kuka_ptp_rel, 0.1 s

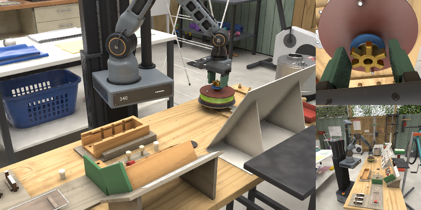R joints -49 25 112 0 42 -56, 334 321 110, 0 1 -100, -96 -27 0, 55. Torso joints 499. Base. Camera 1476 -488 630, -83 38 -41, 43 90 -2

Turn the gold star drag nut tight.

PTP_REL {A1 0.08, A2 0.06, A3 -0.04, A4 0.14, A5 0.15, A6 -12.37}
